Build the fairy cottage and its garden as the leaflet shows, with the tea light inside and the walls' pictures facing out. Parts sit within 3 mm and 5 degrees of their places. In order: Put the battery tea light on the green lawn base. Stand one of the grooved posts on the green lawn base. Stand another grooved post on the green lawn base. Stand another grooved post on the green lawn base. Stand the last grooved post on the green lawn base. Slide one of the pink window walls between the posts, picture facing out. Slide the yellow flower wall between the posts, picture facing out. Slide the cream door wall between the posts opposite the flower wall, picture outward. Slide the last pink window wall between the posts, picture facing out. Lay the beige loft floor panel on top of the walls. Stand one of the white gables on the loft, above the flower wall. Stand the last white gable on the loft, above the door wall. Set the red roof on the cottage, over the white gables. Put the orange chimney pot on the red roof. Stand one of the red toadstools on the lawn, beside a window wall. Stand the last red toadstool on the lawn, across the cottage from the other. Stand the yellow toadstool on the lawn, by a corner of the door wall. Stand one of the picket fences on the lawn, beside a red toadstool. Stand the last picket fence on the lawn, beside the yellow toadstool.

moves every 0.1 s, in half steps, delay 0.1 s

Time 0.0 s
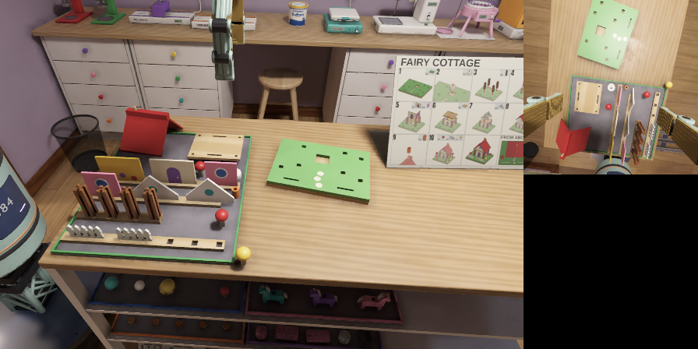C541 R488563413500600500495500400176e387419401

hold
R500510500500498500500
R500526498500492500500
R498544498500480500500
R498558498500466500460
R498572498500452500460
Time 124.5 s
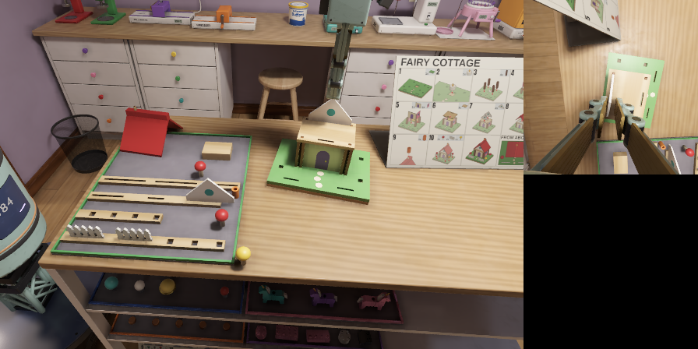C541 R549589439500600500476500403017e440463417

R433490455500496500505
R416498442500494502500
R406506435500494502500
R403514433500492502500
R403516433498492504500
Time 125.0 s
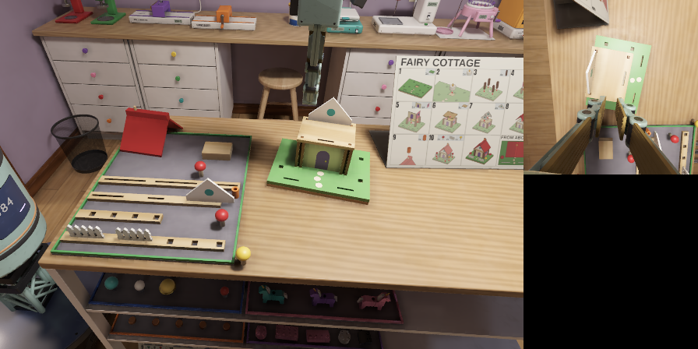C541 R530588426501600501480501402022e427447410

R405522433498494504500
R402526435498494504500
R405528433498492504500
R408532435498492506500
R406534435498494506500
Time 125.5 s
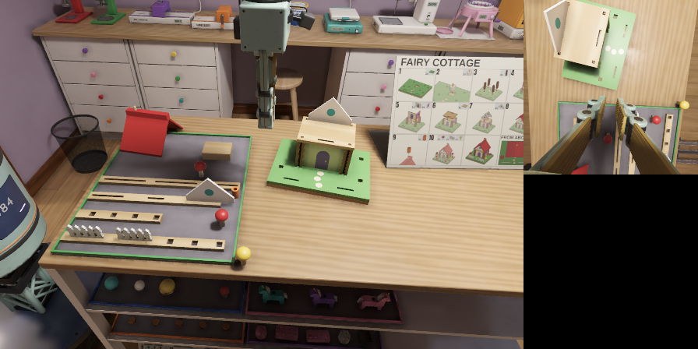C541 R504594408502600501487501401022e412434400

R408536437498494504500
R414538440498494504500
R422540446498494504500
R439544457498496504500
R456540469498496504500
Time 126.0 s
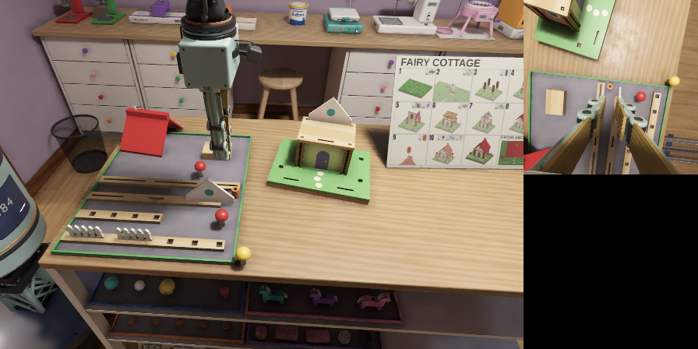C541 R480605392502600501493501400022e404428392

R475534482
R488524493
R496514500
R500506500
hold
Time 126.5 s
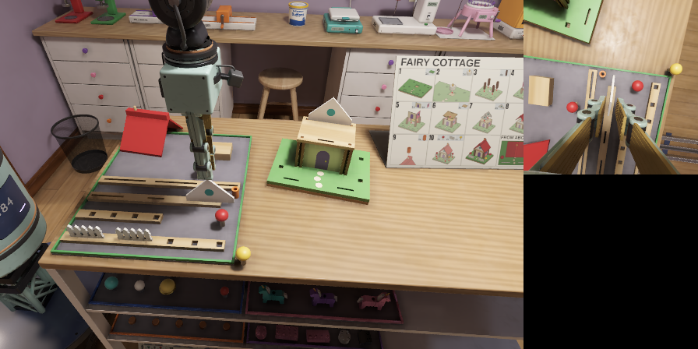C541 R473613387500600500495500400022e407430389

hold
R500510500
R500522500
R502532500
R502532500
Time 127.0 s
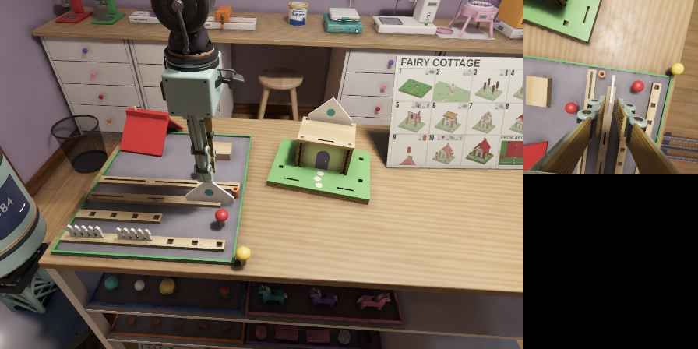C541 R473615387500600500495500400022e409432389

R500534500
R498530500
R500522500
R500516500
hold
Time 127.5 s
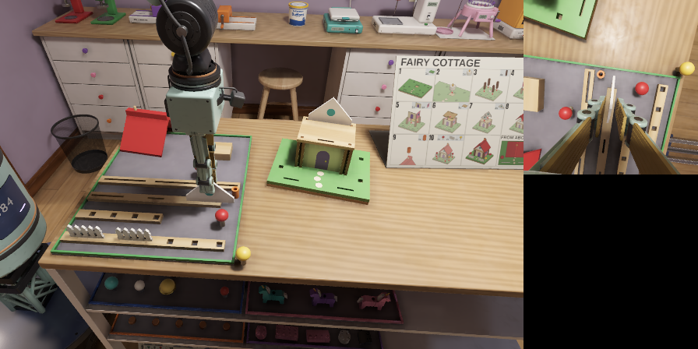C541 R473623387500600500495500400022e415436389

hold
hold
R500500500500500500478
hold
hold
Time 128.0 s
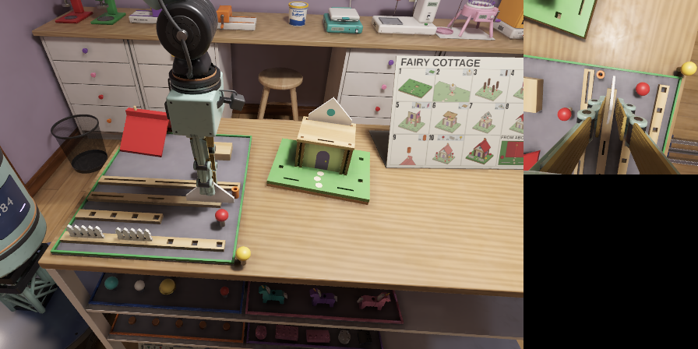C541 R473624387500600500495500400022e416437389

hold
hold
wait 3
R500490500
R500480500
R500468500
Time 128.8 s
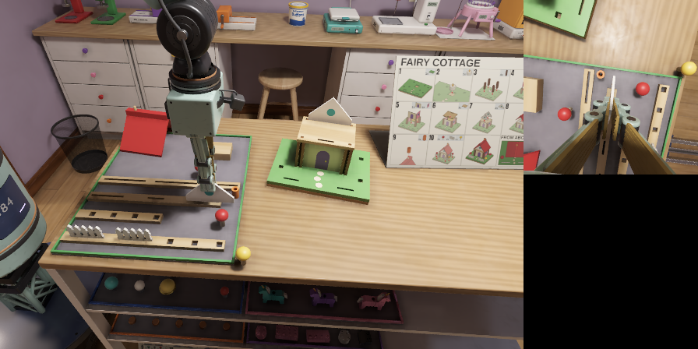C541 R473624387500600500495500400004e415436389

R502464500
R510460505500502500500
R523462510
R543458519500502502500
R562452527500504502500
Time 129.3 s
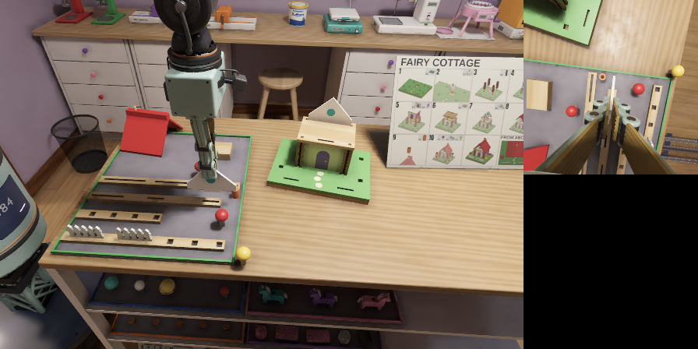C541 R476614388501600500494500400004e409432390

R580448534500508502500
R593450539500508500500
R599452543502508498500
R601456543502508496500
R603460544502508496500
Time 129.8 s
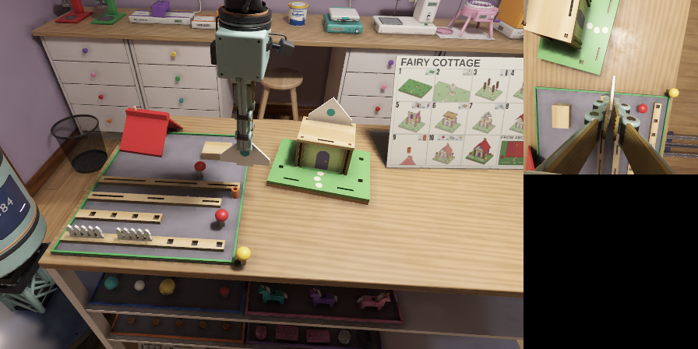C541 R497600398498600499487499401004e413434395

R605464546500508496500
R607468546500508496500
R605474546500508496500
R601484543502508496500
R593492539502506496500
